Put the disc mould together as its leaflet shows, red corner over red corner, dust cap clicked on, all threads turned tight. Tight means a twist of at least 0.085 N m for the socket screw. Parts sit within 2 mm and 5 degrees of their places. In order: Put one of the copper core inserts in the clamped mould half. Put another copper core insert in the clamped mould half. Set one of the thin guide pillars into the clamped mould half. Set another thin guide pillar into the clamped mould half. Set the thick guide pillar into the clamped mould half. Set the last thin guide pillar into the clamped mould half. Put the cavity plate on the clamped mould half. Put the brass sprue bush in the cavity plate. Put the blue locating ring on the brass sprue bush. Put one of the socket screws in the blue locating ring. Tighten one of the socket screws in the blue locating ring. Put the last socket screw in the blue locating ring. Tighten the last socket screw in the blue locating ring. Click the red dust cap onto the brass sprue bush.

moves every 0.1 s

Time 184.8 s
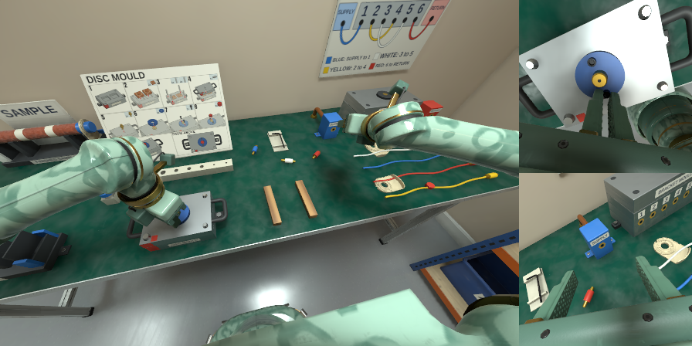C551 R574584365516557580598500481077e627550284 L447606297500600500587500451009e384565265 E488551

L499499500500507500510
L500499499500478500507e499497501
L502499499500456500500
L503500499500448500500
L503499499500447500500
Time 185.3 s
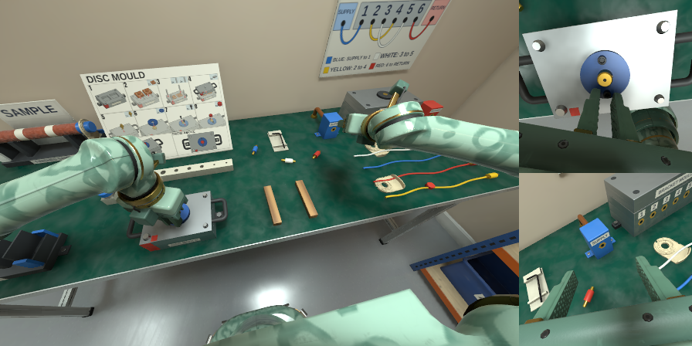C551 R574584365516557581598500481077e627550284 L448606297500600500600500493016e383562266 E488551

L503499500500446500500
L503499501500446500500e500489504
L503500501500446500500
L502500501500449500500
L501499501500469500500
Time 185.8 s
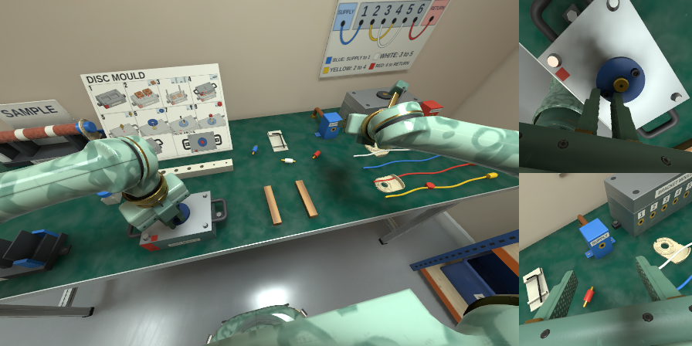C551 R574584365516557581598500480077e627550284 L449606298500600500559500580016e383556268 E488551

L500499500500489500500
hold
hold
L499499499500523500484
L498499498500546500500
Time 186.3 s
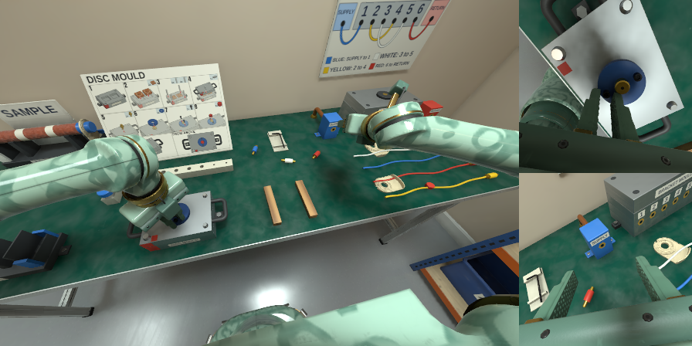C551 R574584365516557581598500481077e627550284 L449606298500600500563500578014e383555268 E488551

L498500497500553500500e501515496
L498500498500554500500
L497500498500554500500
L497500499500554500500
L497500499500554500500
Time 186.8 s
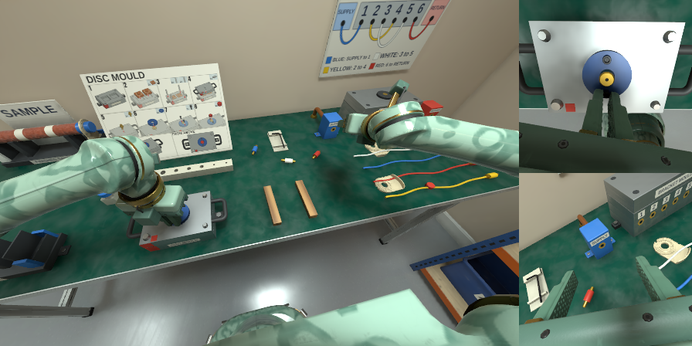C551 R574584365516557581598500481077e627550284 L447606297500600500599500487009e383562266 E488551

L497500500500550500500e503515495
L498500499500531500500
L499500499500507500510
L500500498500479500507
L501500498500456500500
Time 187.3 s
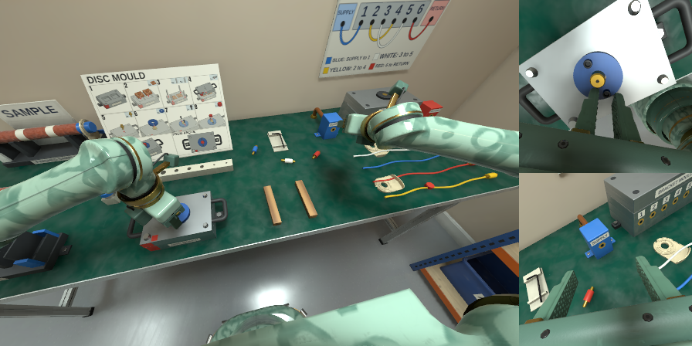C551 R574585365516557581598500480077e627550284 L447606297500600500589500455016e384566265 E488551

L503499500500447500500
L503499500500446500500
L503499500500446500500e500489505
L503499501499446500500
L503500501499446500500
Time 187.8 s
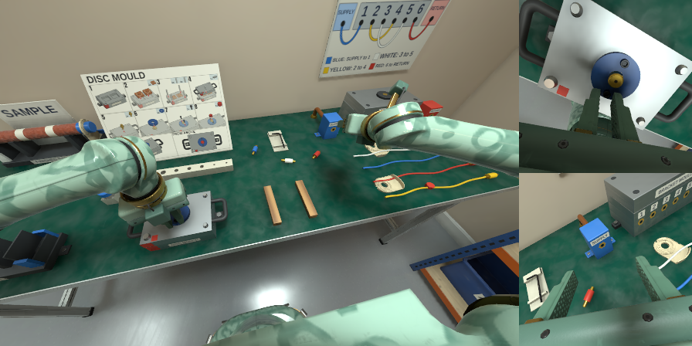C551 R574584365516557581598500481077e627550284 L448606297500600500586500552016e383558268 E488551

L502499501500453500484
L500499500500491500500
L498499499500533500500
L497499498500551500500e500514495
L497499498501554500500
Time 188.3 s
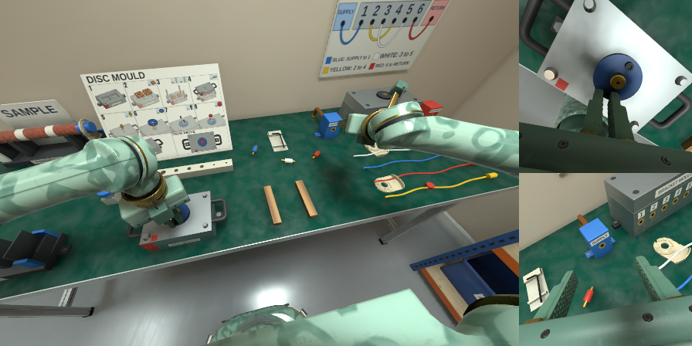C551 R574584365516557581598500481077e627550284 L448606297500600499588501547009e383558267 E488551

L497499499501554500500
L497499500500554500500
L497499500500554500500
L497499500500549500500e502515496
L498499500500531500500
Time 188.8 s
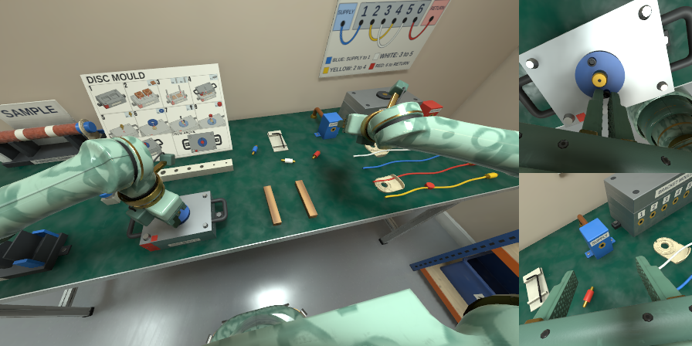C551 R574585365516557580598500481077e627550284 L447606297500600500587500451009e384566265 E488551

L499499500500510500510
L500500499500492500507
hold
hold
hold
hold
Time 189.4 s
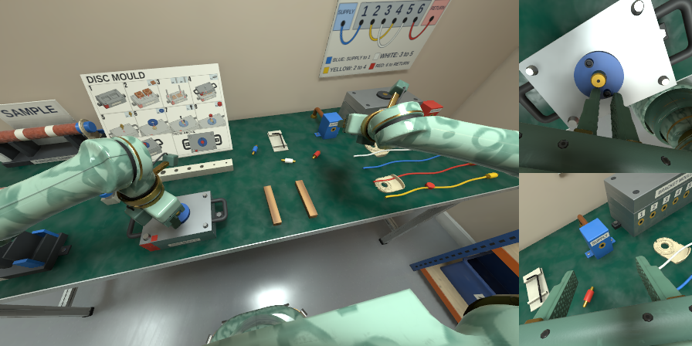C551 R574584365516557581598500480077e627550284 L447606297500600499587500450016e384566265 E488551

L501499499
L502499499501497500500
L502499499501484500500
L502499499500469500500
L502499500500463500500
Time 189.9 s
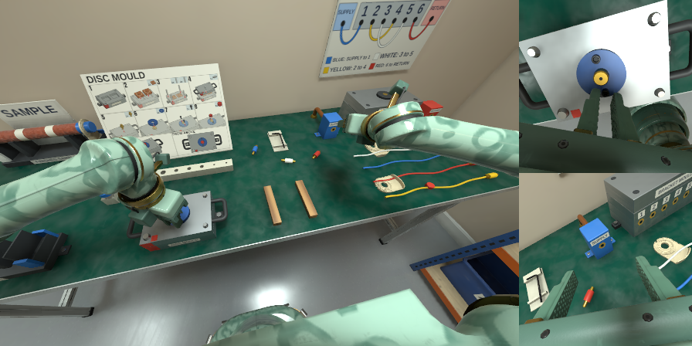C551 R574584365516557581598500480077e627550284 L448606297500600500598500480016e383564266 E488551

L502500500500462500500
L501500500500461500500
L501499500500461500500
L502499500500462500500e500493503
L502499500500464500484
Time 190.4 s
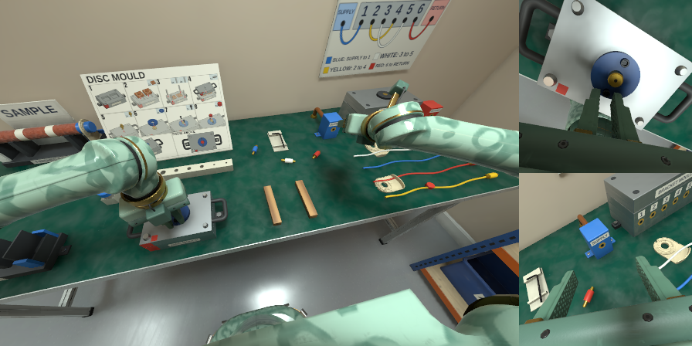C551 R574584365516557581598500480077e627550284 L449606297500600500586500550012e383558268 E488551

L501499500500478500500
hold
hold
L500499500500504500500
L499499499500522500500
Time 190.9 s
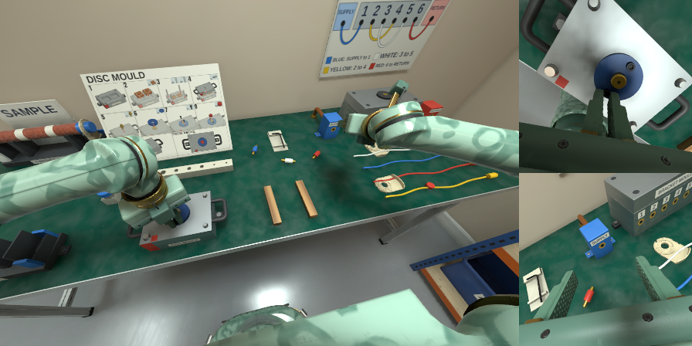C551 R574584365516557581598500481077e627550284 L449606297500600500583501556008e383557268 E488551

L498500499500541500500
L498500499500550500500
L498500500500549500500e502514496
L499500500500530500500
L500500499500511500500
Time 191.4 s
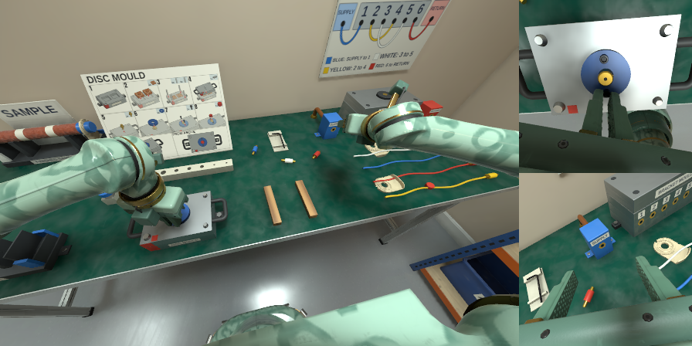C551 R574584365516557581598500480077e627550284 L448606297500600500599500488009e383562266 E488551

hold
hold
L501500499500500500513
hold
hold
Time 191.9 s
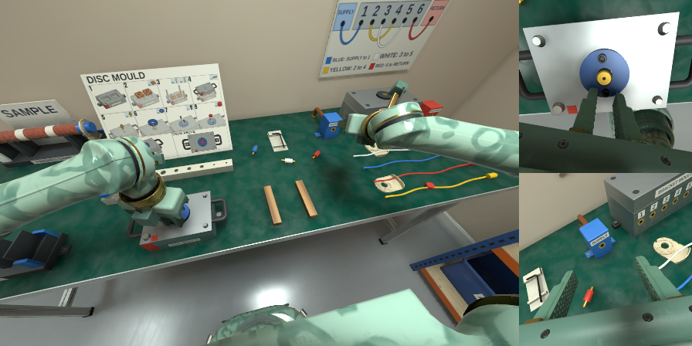C551 R574585365516557581598500481077e627550284 L448606297499600500599501488022e383563266 E488551

L500499500
hold
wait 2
R513506495500506500461 L500491499
R527512490499513501500 L497483500501500500500
R538517485499518501500 L485482506506496501500
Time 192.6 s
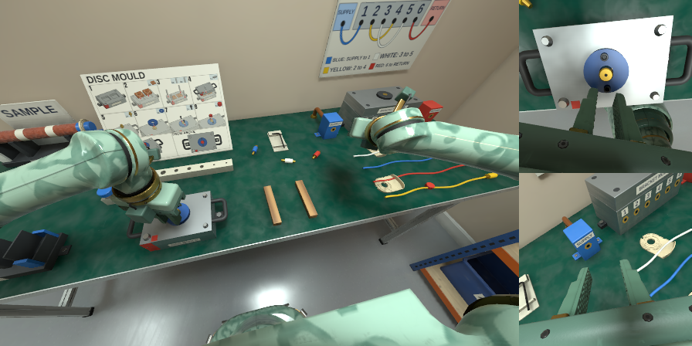C551 R579587363523558578596501471038e628550282 L447603297499600500599501488022e383560267 E488551

R545520482499522501500 L471485513512491503500
R551523479498525501500 L458487518517488504500
R558526476498528501500 L449488521521486505500
R558526475498528501500 L447488522522485506500
R558527475498528501500 L445488523522484507500
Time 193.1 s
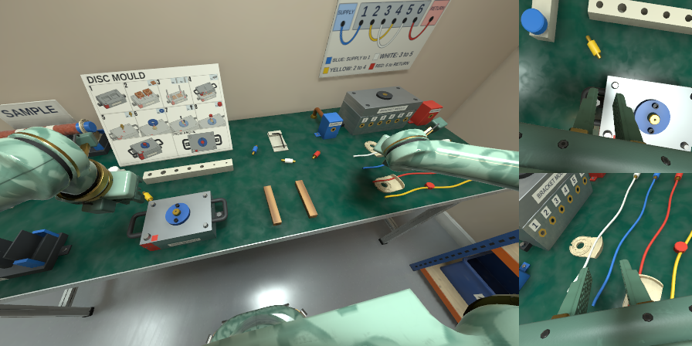C551 R611602350557561555569501427038e632548275 L422595309487593535598508516022e372557250 E488551

R557527475498529501500 L445487523522484507500
R555526475498528501500 L445486522523484506500
R550523476498526501500 L445486521523484506500
R543520479498522501500 L446486520522485506500
R532516484499517501500 L452488517520487506500
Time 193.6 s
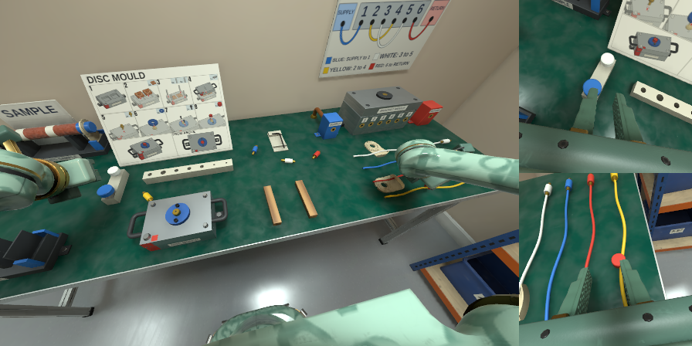C551 R638614338575563522529499404038e633548272 L392588321463570561588505547022e366555233 E488551

R522510489499512500500 L460490514517489505500
R511505494499506500500 L471492510513492503500
R503502498500502500500 L480495507509494502500
L489497504
R500499500
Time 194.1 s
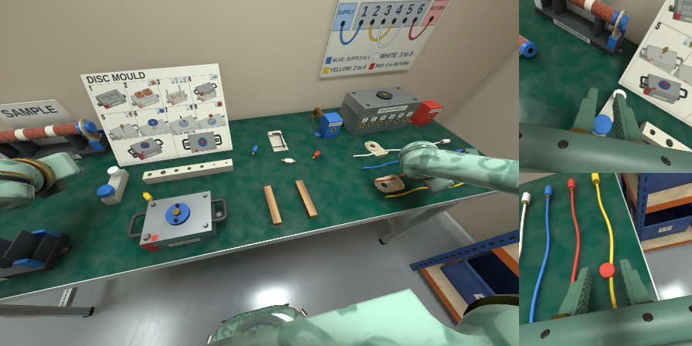C551 R642616335577563515521499402038e633549272 L380585325453558567582500557022e365555228 E488551

hold
hold
hold
R505505501
R510510502
R510511502
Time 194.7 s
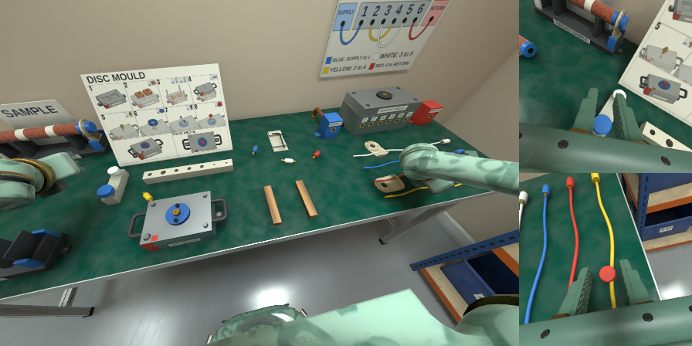C551 R645619336577563515521499402038e632549272 L380585325453558567582500557022e365555228 E488551

R507510501
R504508500
R502507500
hold
hold
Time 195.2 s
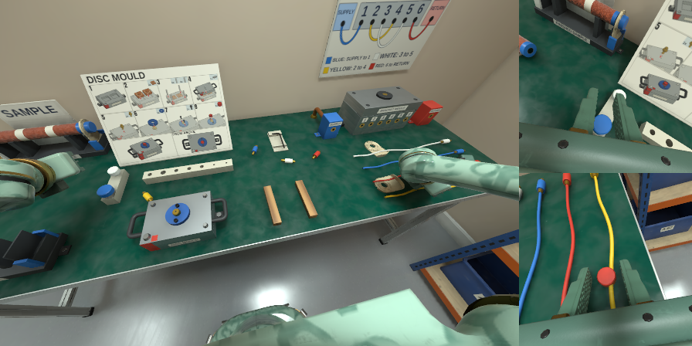C551 R647623336576563515521499402038e632551273 L380585325453558567582500557022e365555228 E488551

hold
R500500500500500500481
R500500500
hold
R500499499500500500495
hold
R500499500500500500494
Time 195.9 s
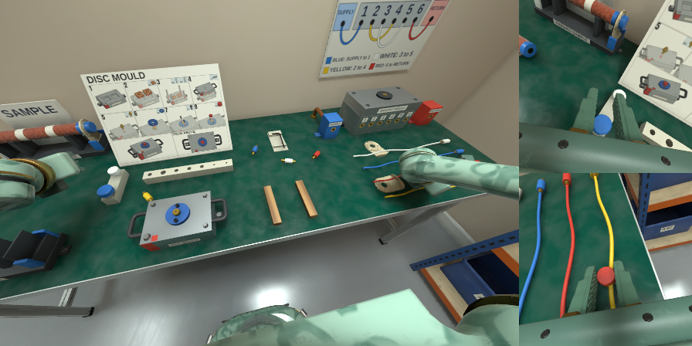C551 R647623337576563515521499402023e632551273 L381585325453558567582500557022e365555228 E488551

R500500500
hold
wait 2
R500488499
R498476499500499500500
R487468498500496500500
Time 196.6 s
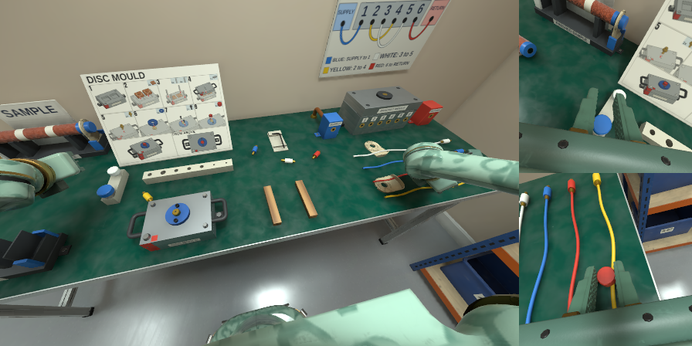C551 R646618336576563516521499402023e633549271 L380585325453558567582500557022e365555228 E488551

R472467496500492500500
R456478494500487500500
R444491493499483499500
R438497493499481499500
R437498492500481500500
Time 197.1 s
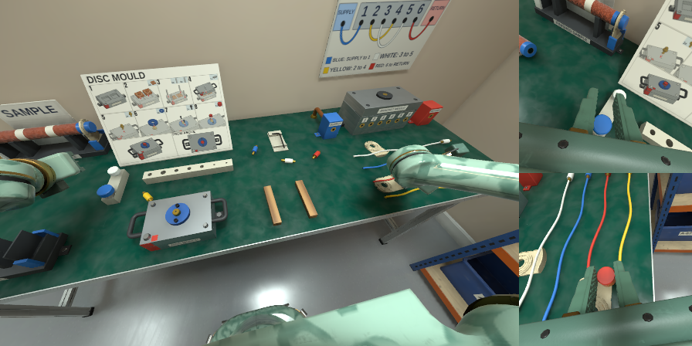C551 R621608334570563535546498411023e633547270 L380585325453558567582500557022e365555228 E488551

R437498492500481501500e492513516
R436498492500481500500e489516522
R435497497500480500500
R434498502500480500500
R432498506500481500500
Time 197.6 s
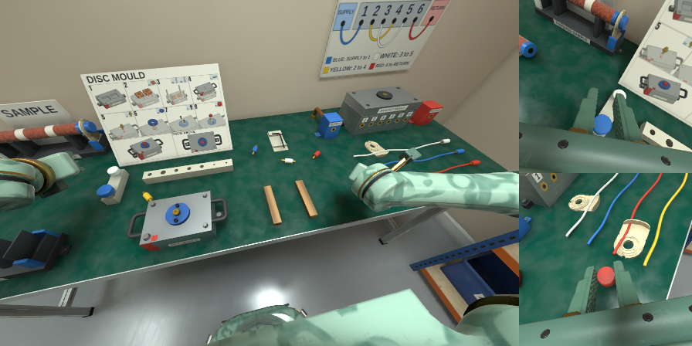C551 R582607332550563559577498437023e626557282 L380585325453558567582500557022e365555228 E488551

R429498507500481500500
R426497503500480500500
R426497497500480501500e455522535
R430496492500481501500e453506537
R434496488500481500500e452491538
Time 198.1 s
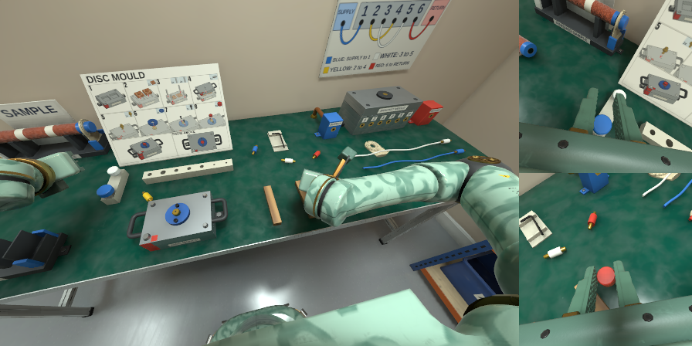C551 R547605332528563572594499465023e603569303 L381584325453558567582500557022e365555228 E488551

R439497484500480500500e452482535
R441497482500480501500e451479531
R442497484499481501500e450477526
R440497486499481500500e452485519
R437497488499480500500e456498510
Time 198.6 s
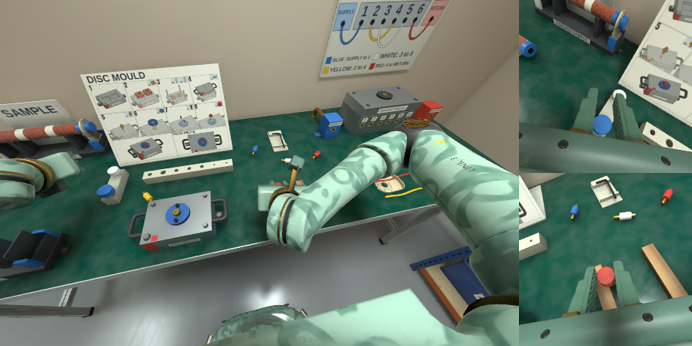C551 R514604324500563578600499501023e575560318 L381585325453558567582500557022e365555228 E488551

R435497488499480501500
R436497486499480501500
R436496485500480501500
R437496483500480501500
R441497483499481501500e468503496
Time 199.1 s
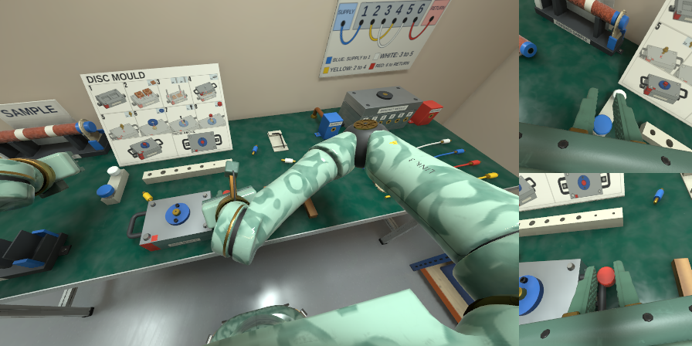C551 R475602316470564571592498540023e552561319 L381585325453558567582500557022e365555228 E488551

R448497484499483501500
R453497484500485501500
R456497483500485501500
R458497483500486501500
R466498487499489501500
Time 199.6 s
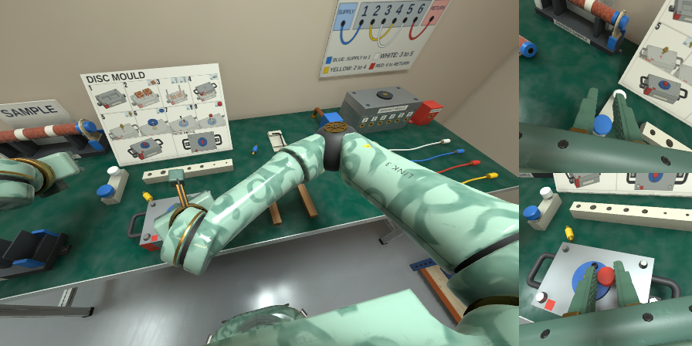C551 R451601307453564561578499562023e537560316 L381584325453558567582500557022e365555228 E488551

R475498490499492501500
R487498495500495501500
R497499499500498501500
hold
hold
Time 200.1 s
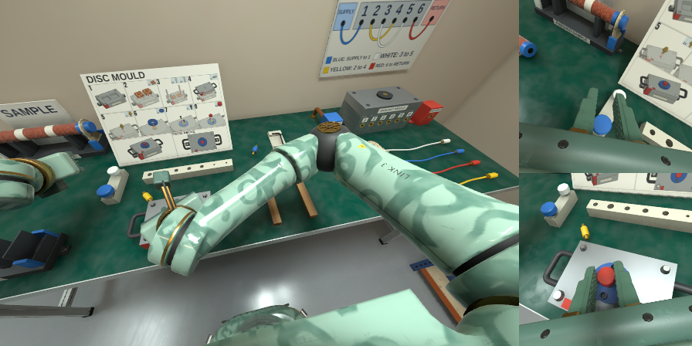C551 R446601306448564557574500567023e533559315 L381584325454558567582500557022e365555228 E488551

R500500500
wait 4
R501499500
hold
hold
hold
R501501500
R500503500
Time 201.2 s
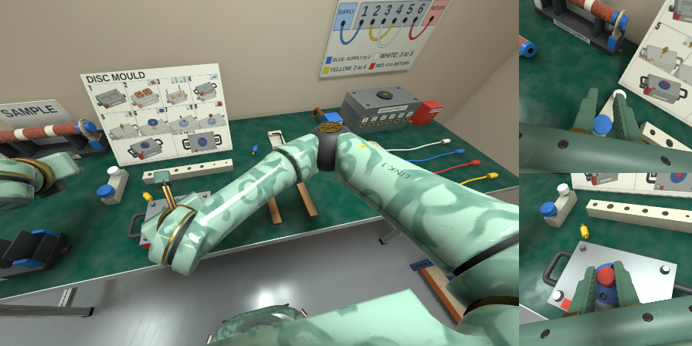C551 R446601306448564557574500567023e534559315 L381584325454558567582500557022e365555228 E488551

R500505499499500501500
R500505499
R500505500
R500505500
R501505499
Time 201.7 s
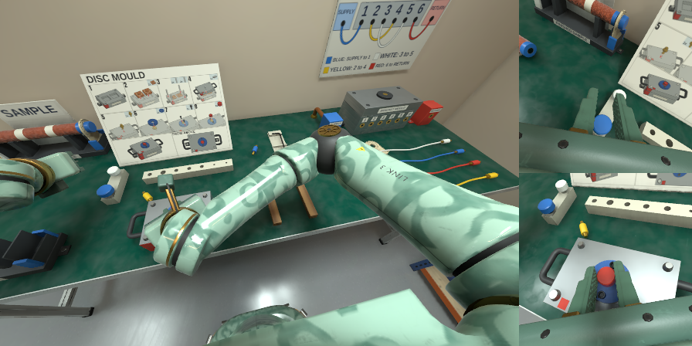C551 R446604306448564557574501567023e534561315 L381584325454558567582500557022e365555228 E488551

R501505499
R500505500
R501505500
R501506500
R501506500
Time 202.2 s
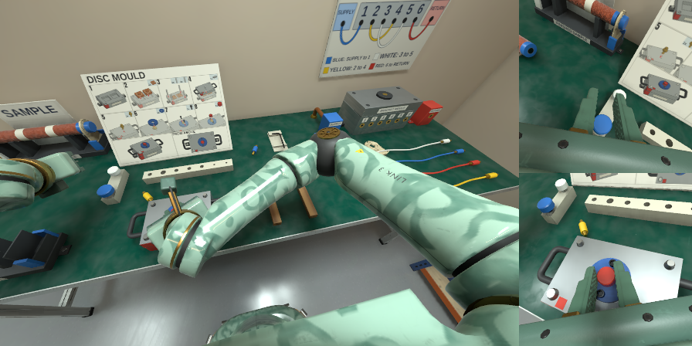C551 R446606306447563557574501567023e534562315 L381585325454558567582500557022e365555228 E488551

hold
hold
R501503500499500498515
R501501500
hold
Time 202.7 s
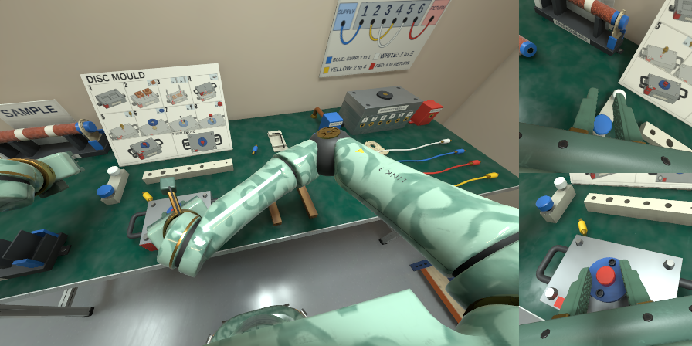C551 R446606306448563557574501567038e534562315 L381585325454558567582500557022e365555228 E488551

R500499500500500500500
L500499499
hold
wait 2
R501490499
R505480500
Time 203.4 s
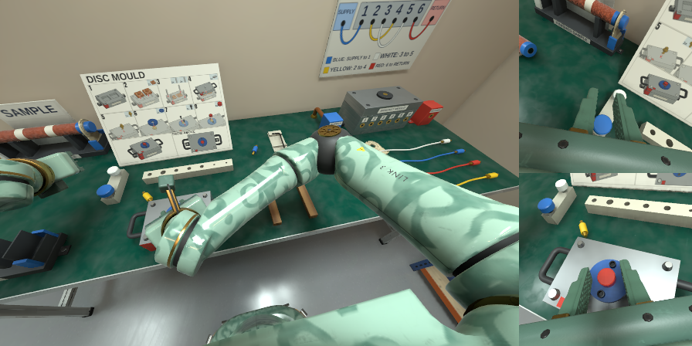C551 R446604306448564557574501567038e534561315 L380584325454558567582500557022e365555228 E488551

R519475506
R534473512
R543471516
R547469516
R543473511
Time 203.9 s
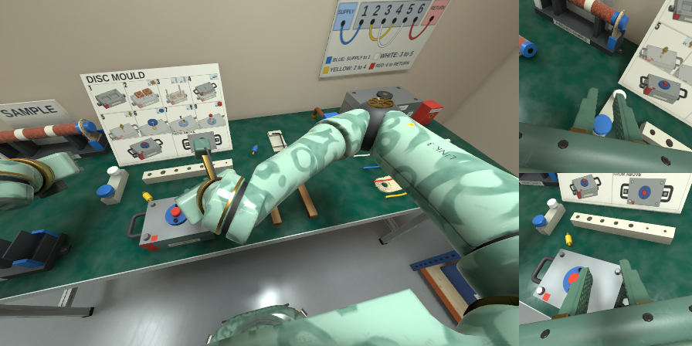C551 R466587312447563557574501567038e552551321 L380584325454558567582500557022e365555228 E488551

R538477506
R529483500
R520488497
R510494497
hold
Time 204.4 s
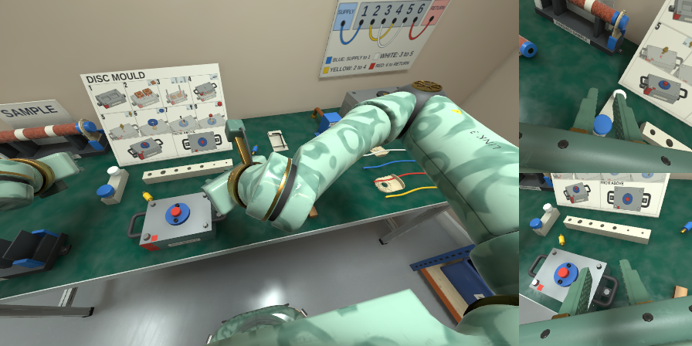C551 R478581312448563557574501567038e566545322 L380584325454558567582500557022e365555228 E488551

hold
hold
hold
hold
hold
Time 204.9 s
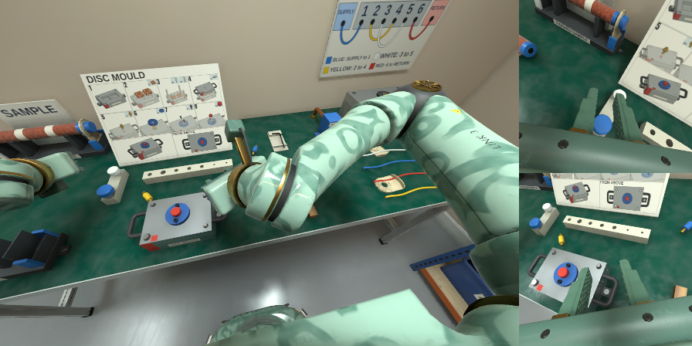C551 R478581312448564557574501567038e566544322 L380584325454558567582500557022e365555228 E488551

hold
hold
hold
hold
hold
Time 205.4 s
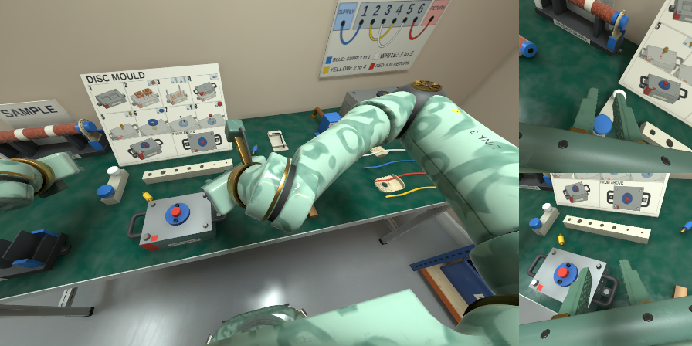C551 R478581312448564557574501567038e566544322 L380584325454558567582500557022e365555228 E488551

done
